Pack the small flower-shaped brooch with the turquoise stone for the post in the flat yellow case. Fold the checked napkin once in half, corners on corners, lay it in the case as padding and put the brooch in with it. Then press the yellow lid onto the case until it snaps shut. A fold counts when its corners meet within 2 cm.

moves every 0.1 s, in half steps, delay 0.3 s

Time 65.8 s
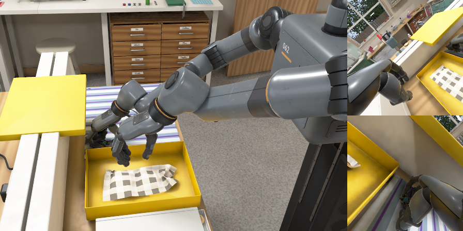C536 R448707493500600500402500482030t517515608i527578609m506544575r487540567e544646551 L483643412500600500600500501026t517475624i525432625m506431625r486432621e564557352

hold
Rt500505500i499495500
Ri499495500
Ri499495500
Rt500502499i500495500
Rt500499499i500499499m500500499r500500499
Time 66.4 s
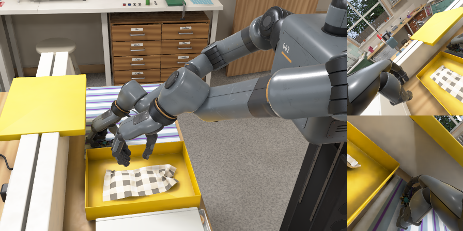C536 R448707493500600500402500482021t517520608i526572609m506544575r487540567e544646551 L483643412500600500600500501026t517475624i525432625m506431625r486432621e564557352

Rt501502499i500498499m500500497r500500497
R502502501t501504499i500497498
R500502500t500502499i500498499m500500497r500500497
R500502500t500502500i500497500m500500497r500500497
R500502500m500500497r500500497
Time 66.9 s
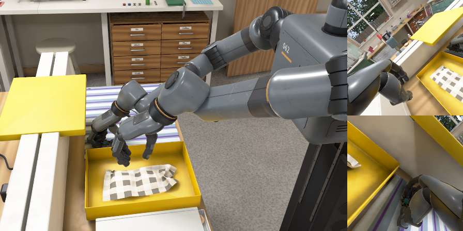C536 R448707493500600500402500482020t517521607i526569608m506544574r487540565e544646551 L483644412500600500600500501026t517475624i525432625m506431625r486432621e564557352

Rm500500497r500500497
R500504500t500503499i500496499m500500497r500501498
Rm500500497r500501498
Rt500504499i499495499m500500497r500501498
Rm500500497r500501498
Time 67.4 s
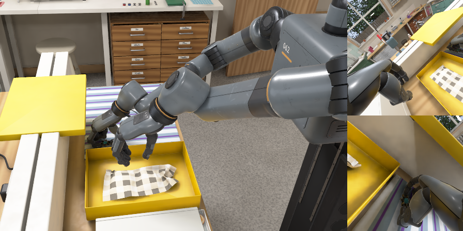C536 R448707493500600500402500482019t517521608i526569609m506544569r487541560e544646551 L483643412500600500600500501026t517475624i525432625m506431625r486432621e564557352

Ri500494498r500501498
Rm500501498r500501498
R500492500
R502478501
R507460498
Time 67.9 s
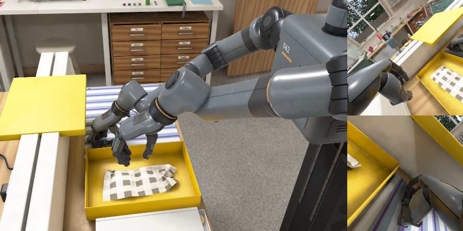C536 R448707493500600500402500482019t517522608i526569609m506544565r487542558e544646551 L483643412500600500600500501026t517475624i525432625m506431625r486432621e564557352

R516450498
R527440498
R539434494
R547432484
R553438469
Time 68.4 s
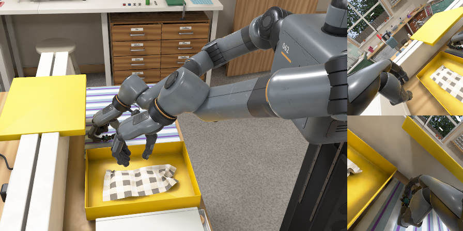C536 R450698493500600500402500482019t517522608i526569609m506545564r486543557e545643555 L483644412500600500600500501026t517475624i525432625m506431625r486432621e564557352

R552452445e496498499
R552472422e485512479
R549484408e479524462
R547490402e477528450
R544502405e479528444
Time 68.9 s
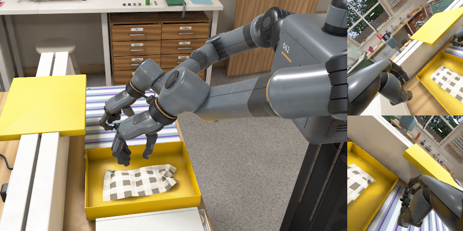C536 R464682484500600500402500482019t517522608i526569609m506545564r486543557e546642557 L483643412500600500600500501026t517475624i525432625m506431625r486432621e564557352

R540518415e485530445
R529540432e494528455
R520558450
R512568464
R508570475
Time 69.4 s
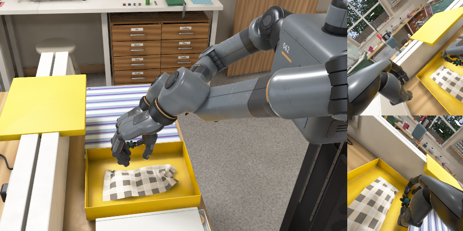C536 R476684459500600501402501482019t517522608i526569609m506545564r486543557e541650542 L483644412500600500600500501026t517475624i525432625m506431625r486432621e564557352

R505564483
R505554487t502505498
R503540493497500501500
R501526498
R500512500
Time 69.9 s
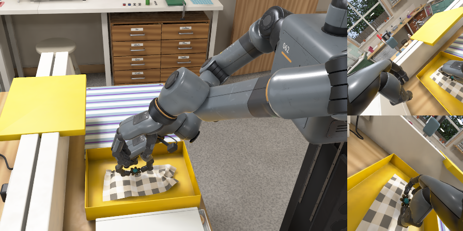C536 R478701450501600501402501482019t517522608i526569609m506545564r486543557e544655536 L483643412500600500600500501026t517475624i525432625m506431625r486432621e564557352

hold
R500500500
hold
hold
Rt500505499i499493498
Rt500503499i500496499m500499502r500499502
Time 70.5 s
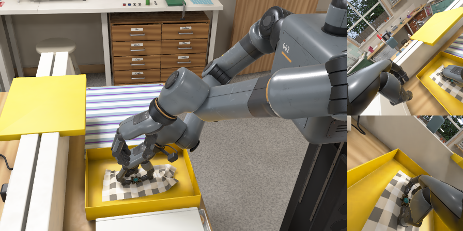C536 R478706450500600500402500482019t517522608i526570609m506545564r486543557e545656535 L483643412500600500600500501026t517475624i525432625m506431625r486432621e564557352

Rt500499500i500501500m500499507r500498506
Rt500496500i500505500m500500508r500499507
Rt500495500i500506500m500500506r500500507
Rm500500505r500499505
Rr500499503
hold
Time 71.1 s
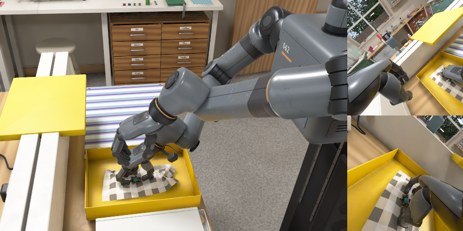C536 R478706450500600500402500482024t517519608i526574609m506544571r487541564e545656535 L483643412500600500600500501026t517475624i525432625m506431625r486432621e564557352

hold
Rt500501500i500499500
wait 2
R500470500e489490506
R500438500
R499420502
R500416506
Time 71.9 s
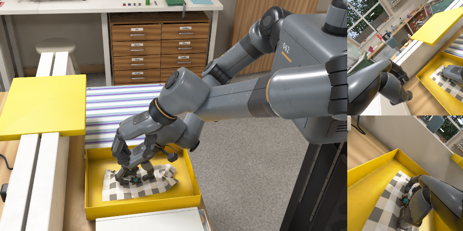C536 R478704450500600500402500482025t517518608i527575609m506544575r487540567e544655536 L483644412500600500600500501026t517475624i525432625m506431625r486432621e564557352

R499412519
R497412535e485474526
R497418552e493470540
R496426565e503470548
R497442561
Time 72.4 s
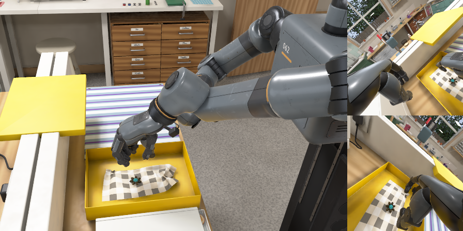C536 R478681454500600499402500482025t517518608i527575609m506544575r487540567e540650540 L483644412500600500600500501026t517475624i525432625m506431625r486432621e564557352

R499458547
R499476525
hold
hold
hold
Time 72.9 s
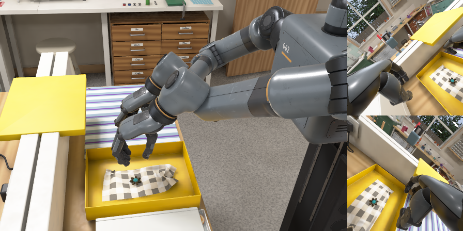C536 R478666468500600499402500482025t517518608i527575609m506544575r487540567e542645550 L483643412500600500600500501026t517475624i525432625m506431625r486432621e564557352

hold
Rt500498503i500504505m500500504r500500501
Rt500491511i501513513m500502520r500499513
Rt500479515i502524514m500522541r500513540
Rt500475511i502525508m500555544r497544552
Rt500479503m500554528r495561539
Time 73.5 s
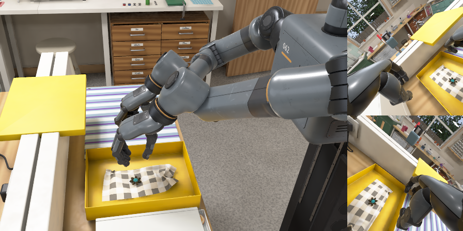C536 R478666468500600500402500482027t517517610i527577613m506544577r487540567e542645550 L483643412500600500600500501026t517475624i525432625m506431625r486432621e564557352

Ri501507499m500539509r496549515
Rm500518500r497528500
Rr499513498
R499498502502498501500t500502501i500497501m500499499r500500499 Lt500497500i500502500m500504500r500502500
R494496509514488501500t500507501i499492501m500491499r501491499 Lt500495500i500505500m500506500r500504500
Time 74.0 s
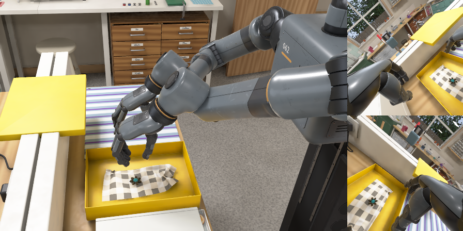C536 R478666468500600500402500482096t517488622i529606623m506601626r483598623e542645550 L483643412500600500600500501026t517475624i525432625m506431625r486432621e564557352

R490494515527478502500t500511501i499489501m500490499r501489500 Lt500495500m500506500r500504500
R487490523538470502500t500513501i499488500m500488500r501489500 Lt500495500i500505500m500506500r500504500
R485490526543466504500i499488500m500488500r501489500 Lt500495500i500505500m500506500r500504500
R485490526545464505500i499494500m500495500r500496500 Lt500495500i500505500m500506500r500504500
R486490529547464506500i499494500m500495500r500496500 Lt500495500i500505500m500506499r500504500
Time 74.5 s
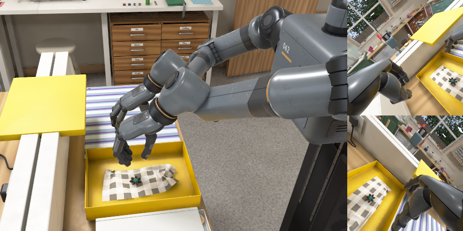C536 R476666470498599514404502470085t516495623i528596625m506597624r483595621e537640551 L483643412500600500600500501017t517470624i525436625m506437625r486436621e564557352

R486492529546462503500t500502498m500497500 Lt500495500i500505500m500506499r500504500
R487494527544462502500t500499500m500498500r500497500 Lt500495500i500505500m500505500r500504500
R486494529543462504500t501516500i499490500m500493500 Lt500495500i499505500m500503500r500504500
R488496530544462502500t500504500i500500501m500499500 Lt500495498i500503499r501506500
R491500529542460502500i500502500 Lt502482493i499510496m500505497
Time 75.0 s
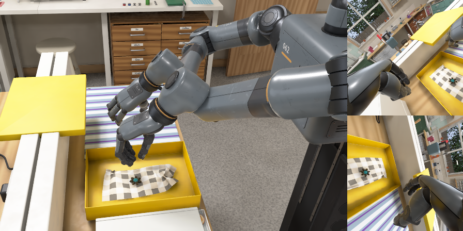C536 R471663480482583552420518443065t517504624i527585625m506586625r484586621e531629552 L483643412500600500600500501001t517463624i524443625m506447624r486442621e564557352

R490502531540458501500 Lt504469485i499518492m500509495
R490502531540458501500 Lt503476489i499514494m500508496
R490504531543458500500e503468519 Lt503486494i499510496m500505498
R488504532543458500500e505462521 Lt501495498i500505498m500502499
R488504532540458501500e510466523 Lt500502500i500501500m500501500
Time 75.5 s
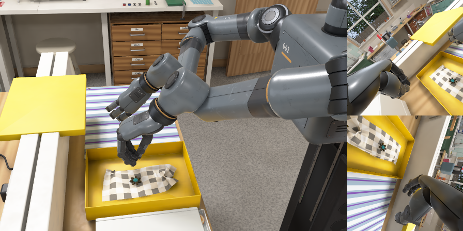C536 R467661488456557569445543429059t517509624i527585625m506585624r484585621e531621557 L483644412500600500600500501000t516454622i524447624m506449624r487448621e564557352

R489504532539458500500 Lm500500501
R488504532541460499500 Lm500500501
R483506528541458499500 Lm500500499
R480510522540458496500 Lm500500499
R477510519540458496500
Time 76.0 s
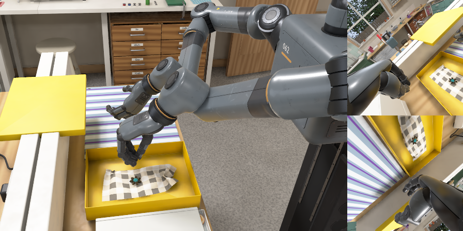C536 R463662497428529563472571435060t517509624i527585625m506585624r484585621e534612563 L483644412500600500600500501000t516458623i524447625m506449625r487448621e564557352

R472510517540456496500
R471512514540456496500
R471512514540458496500
R469512514540458496500 Lm500501500
R469512514538458496500
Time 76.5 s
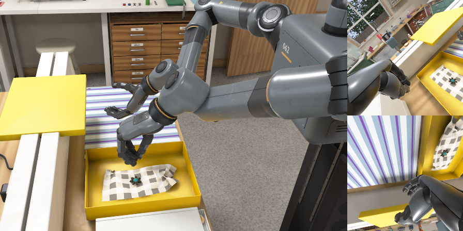C536 R456664502407511536496592462060t517508624i527585625m506585624r484585621e536607566 L483643412500600500600500501000t516458623i524447625m506449624r487448621e564557352

R474510511531464497500
R483506511522474498500 Li500502499
R491502505512486498500
hold
hold
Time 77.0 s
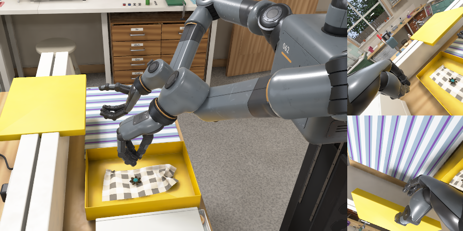C536 R448667504400507503507600496060t517508624i527585625m506585624r484585621e537603567 L483644412500600500600500501000t516458623i524447625m506449625r487448621e564557352

R480498496500500500500t500502500i500498500m500498500r500498500 Lt500498500
R458498492t500507500i500496500
R452498490t500501500i500498500
R456498491t500508500i500495500m500497500
R458498492t500498500i500501500m500500501 Lt500498499
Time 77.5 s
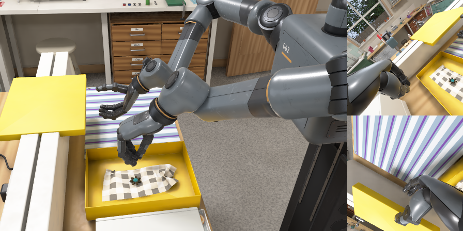C536 R444666504400507499507600500058t517509624i527584625m506584625r484584621e535603566 L483643412500600500600500501000t516458623i524447625m506449625r487448621e564557352

R461498491m500501500
R462498492m500501500
R466500493
R480500496
hold
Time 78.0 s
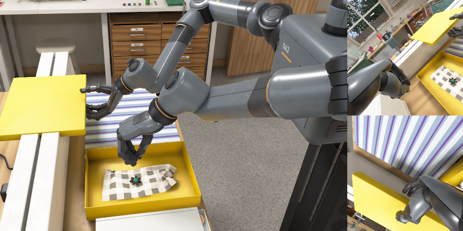C536 R432666501400507499507600500054t517512624i527582625m506583625r484583621e529606560 L483643412500600500600500501000t516458623i524447625m506449625r487448621e564557352

hold
hold
R500500500 Li500502499
Rt500503500i500497500m500497500r500497500
Rt500505500i500495500m500495500r500495500
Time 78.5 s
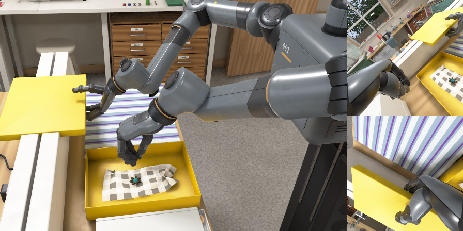C536 R428666500400507499507600500056t517511624i527583625m506583625r484583621e528606559 L483643412500600500600500501000t516458623i524447625m506449625r487448621e564557352

Rm500495500r500495500
Rt500504500i500495500m500495500r500495500 Lt500497500
Rt500504500i500495500m500495500r500495500
Rt500504500i500495500m500495500r500495500
Rt500504500i500495500m500495500r500494500
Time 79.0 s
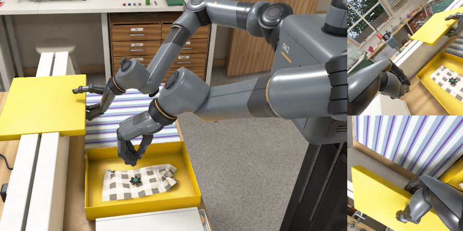C536 R428666500400507499507600500046t517515624i526578625m506577625r485578621e528606559 L483643412500600500600500501000t516458623i524447624m506449625r487448621e564557352

Rt500504500i500495500m500495500r501494500 Lt500498499
Rt500504500i500495500m500495500r501494500 Li500503499
Rt500505500i500495500m500494500r501494500
Rt500505500i500495500m500494500r501494500
Rt500505500i500495500m500494500r501494500
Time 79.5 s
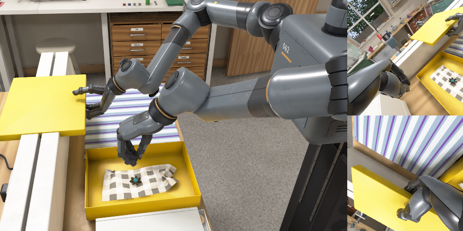C536 R428666500400507499507600500032t517521624i526570625m506570625r485569621e528606559 L483643412500600500600500501000t516457623i524447624m506449625r487448621e564557352

Rt500505500i500495500m500494500r501494500
Rt500505500i500495500m500494500r501494499
Rt500506500i500495500m500494500r501494499
Rt500506500i499494500m500494500r501494500
Rt500506500i499494500m500494500
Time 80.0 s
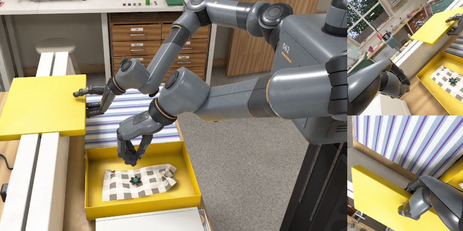C536 R428666500400507499507600500017t517528624i525562625m506560625r486560621e528606559 L483644412500600500600500501000t516458623i524447624m506449625r487448621e564557352

Rt500502499i500499499m500499499r500495500
Rt502517494i499491496m500497497
Rt504533485i499483492m500493495
Rt506541478i498477489m500490494
Rt506538479m500492496r501494497
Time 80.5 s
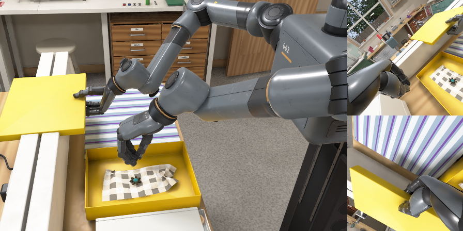C536 R428666500400507499507600500006t517533624i524558624m506554624r487552621e528606559 L483643412500600500600500501000t516458623i524447624m506449625r487448621e564557352

Rt506538479i498480491r501493497
Ri499482492
R502506501501500496500
Rt507538479
R504500501499500502500
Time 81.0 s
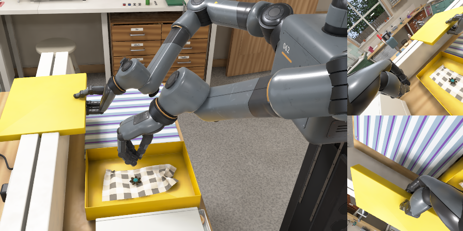C536 R428666500400505499505600499000t516536623i524554622m506550622r487550621e528606559 L483643412500600500600500501000t516458623i524447624m506449625r487448621e564557352

R504492500499500508500
R506488500498500510500i499485493
R506486502497500512500e506498507
R506484502497500514500i499489495m500492496
R504482500497500514500
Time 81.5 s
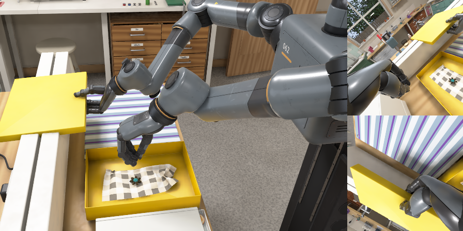C536 R428663500400499499499600499000t516536623i524550621m506551622r487551621e530608560 L483644412500600500600500501000t516458623i524447624m506449625r487448621e564557352

R504482500496500516500
R508482501496498516500
R525484501497488514500
R545486500498478510500
R561490503498472506500
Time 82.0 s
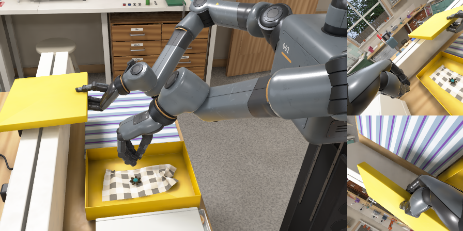C536 R430659501401485499485599496000t517537622i524552622m506551622r487549620e532608562 L483644412500600500600500501000t516458623i524447624m506449625r487448621e564557352

R568494503499466504500
R570496502499464502500i499487494m500491495r500496498
R569496499500464500500
R563498497500464500500
R558498495499464502500
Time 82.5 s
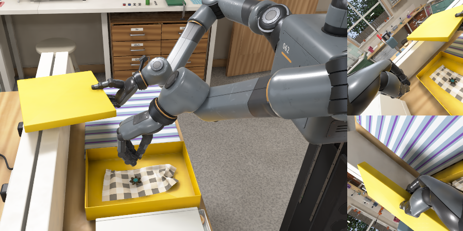C536 R446656500406480473482598489000t517537622i524552622m506551622r487549620e546602573 L483643412500600500600500501000t516458623i524447624m506449625r487448621e564557352

R543498493499472502500
R529500496500480500500
R524496488497480501500
R523498490498482499500i499488495m500490495e519504507
R519504497502484501500e509490504
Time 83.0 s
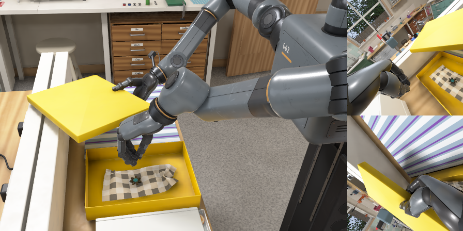C536 R461655498418479447486598484000t517537622i524552622m506551622r487549620e557596578 L483643412500600500600500501000t516458623i524447624m506449625r487448621e564557352

R520502499502484501500e493456495
R520496499500482500500e484444487
R522498494500478500500e489456489
R528500489501472498500
R534502485501468498500
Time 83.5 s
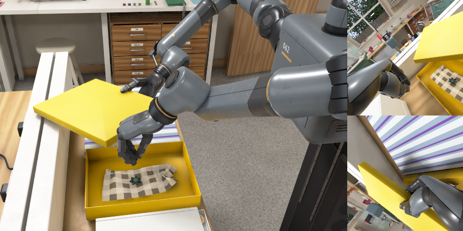C536 R468656496428479434488598482000t517537622i524552622m506551622r487549620e558589578 L483644412500600500600500501000t516458623i524447624m506449625r487448621e564557352

R527502485503470499500
R521504485503474499500
R515504482503476499500
R514506480503476499500t505536480i499488495m500489494r500495497
R511504478504474500500
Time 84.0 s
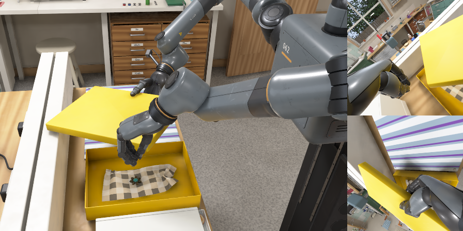C536 R475656492447481418494598481000t517537622i524552622m506551622r487549620e556583576 L483643412500600500600500501000t516458623i524447624m506449625r487448621e564557352

R511508477507470498500
R508508473507468498500
R505514470507468498500
R498522467509470499500
R490530466509472499500
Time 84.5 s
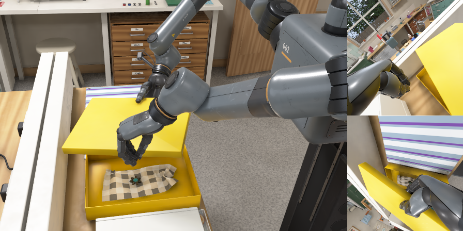C536 R479659486470486406500599486000t517537622i524552623m506551622r487549619e545575569 L483643412500600500600500501000t516458623i524447624m506449625r487448621e564557352

R483538467510476502500
R482540469510478502500
R483536472510482502500
R488526480506488500500i499489495m500489493
hold
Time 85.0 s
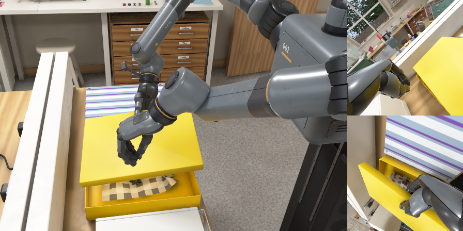C536 R477668477496495400502600495000t517537622i524552623m506551622r487549619e528576555 L483644412500600500600500501000t516458623i524447624m506449625r487448621e564557352

R500500500
hold
hold
R500500500
R500502500500500500500e494496493 Le496498499
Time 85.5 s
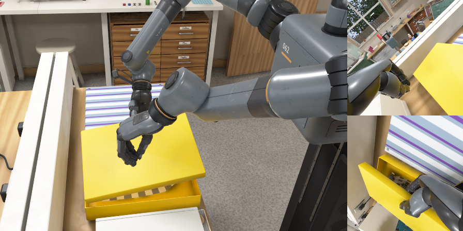C536 R476672474501498400502600498000t517537622i524552622m506551622r487549619e523577550 L483643412500600500600500501000t516458623i524447624m506449625r487448621e564557352

Re492494493 L500502500e494492500
Ri499490496m500488493e491494494 Le489488500
Re491494496 Le487488499
Re491494496 Le486484499
Re489494496 Le486484499
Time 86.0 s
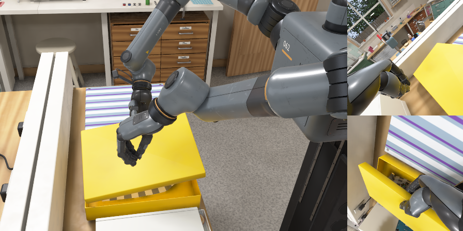C536 R476672474501498400502600498000t517537622i524552623m506551622r487549619e522576549 L483644412500600500600500501000t516458623i524447624m506449625r487448621e563555352

Re490492494 Le486482499
Re490494494 Le486484499
Re491494494 Le486484499
Re492494493 Le486484499
Re494494493 L502498501e487486499
